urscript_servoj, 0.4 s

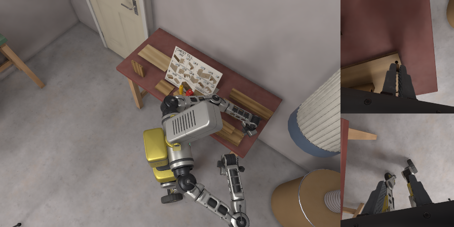R joints 80 49 -82 135 86 -95 -75, 300 -148 211, 0 0 -100, -33 -94 0, 45. L joints 70 8 -82 45 72 -80 51, 566 89 63, 0 0 -100, 24 -97 0, 6. Torso joints 475. Base. Camera -37 -377 1580, 6 43 -90, 98 -18 -2
servoj([1.4028, 0.8498, -1.4326, 2.3549, 1.5013, -1.6586, -1.3058]) # right
rq_move(151) # right
servoj([1.2186, 0.1420, -1.4253, 0.7925, 1.2557, -1.3938, 0.8956]) # left
rq_move(241) # left
set_torso([0.475])
set_base([0.000, 0.000, 0.0000])

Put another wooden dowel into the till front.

servoj([1.4026, 0.8499, -1.4327, 2.3539, 1.5012, -1.6583, -1.3069]) # right
servoj([1.1891, 0.1139, -1.4286, 0.7279, 1.2402, -1.3544, 0.8660]) # left
rq_move(255) # left
set_base([0.000, 0.000, 0.0002])
